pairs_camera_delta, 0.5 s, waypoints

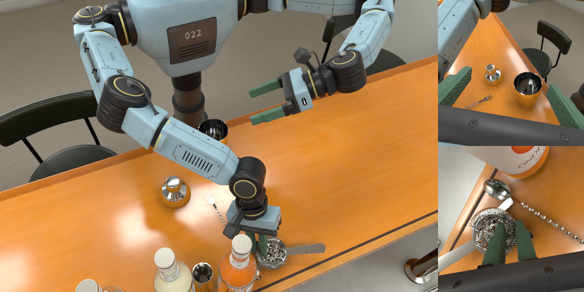R 93 240 823, 16 84 52, -91 -7 40, 15. L 83 -93 798, -91 31 29, 5 -60 80, 110. Camera 1841, 1 -57 -82

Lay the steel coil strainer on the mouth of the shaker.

R: position x=+9 y=-36 z=-26 rotation rx=+4.8 ry=+4.0 rz=-5.5 grip=-15 | L: position x=+85 y=+19 z=-96 rotation rx=-28.8 ry=+9.4 rz=-4.6 grip=-60
